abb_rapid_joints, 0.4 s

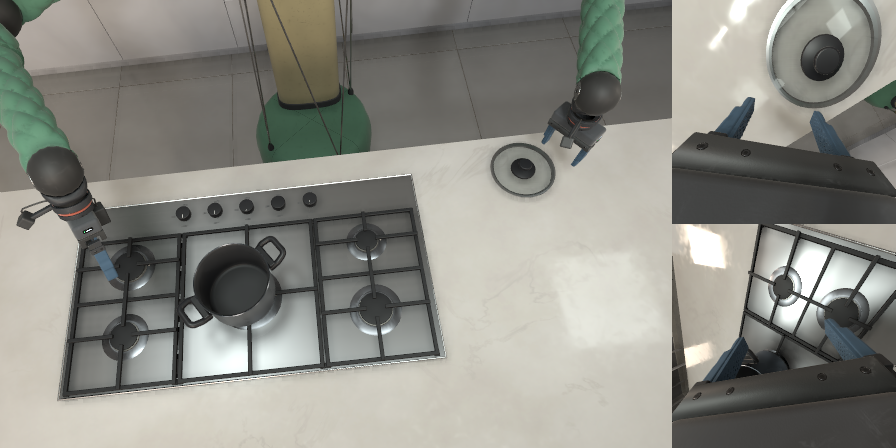R joints 85 52 -82 84 -107 71 -90, 979 -420 200, 44 2 -90, -75 -54 -38, 108. L joints 71 72 -77 90 84 -84 -36, 761 626 63, 0 0 -100, -81 -59 0, 78. Torso joints 762. Camera 1399 57 1123, -43 0 -90, 10 99 -5
T_ROB_R: MoveAbsJ [84.9,52.4,-81.5,83.6,-106.8,70.7,-90.4], vmax, fine, tool0;
T_ROB_R: g_MoveTo 107.7;
T_ROB_L: MoveAbsJ [71.1,71.6,-77.5,90.2,83.9,-84.1,-35.7], vmax, fine, tool0;
T_ROB_L: g_MoveTo 78.4;
Set_torso [762.1];

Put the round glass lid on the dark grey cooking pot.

T_ROB_R: MoveAbsJ [84.8,52.4,-81.5,83.6,-106.9,70.6,-90.3], vmax, fine, tool0;
T_ROB_L: MoveAbsJ [70.7,68.3,-77.6,93.9,82.4,-84.5,-28.7], vmax, fine, tool0;
T_ROB_L: g_MoveTo 64.0;
Set_torso [763.9];
